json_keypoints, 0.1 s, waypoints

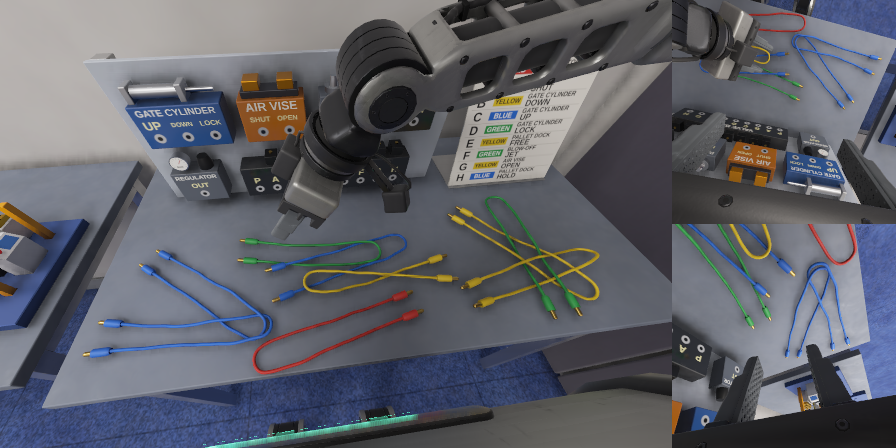R 344 30 246, 13 48 -87, -96 27 0, 43. L 393 94 504, 0 0 -100, 0 100 0, 110. Base. Head -7 52. Camera 115 -9 513, 61 -8 -79, -12 -99 0
{"right": {"points": [328.2, -26.8, 350.4, 374.9, 21.8, 246.1, 313.8, 39.0, 246.2]}, "left": {"points": [392.7, 93.9, 624.4, 392.8, 158.9, 504.4, 392.9, 28.9, 504.4]}, "base": [0.0, 0.0, 0.000], "head": [-0.122, 0.907]}

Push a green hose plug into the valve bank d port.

{"right": {"points": [382.1, 6.6, 280.2, 421.3, 57.6, 176.2, 376.4, 70.4, 176.1]}, "left": {"points": [392.8, 94.4, 623.8, 392.8, 159.4, 503.8, 393.0, 29.4, 503.8]}, "base": [0.5, 0.0, 0.000], "head": [-0.123, 0.904]}
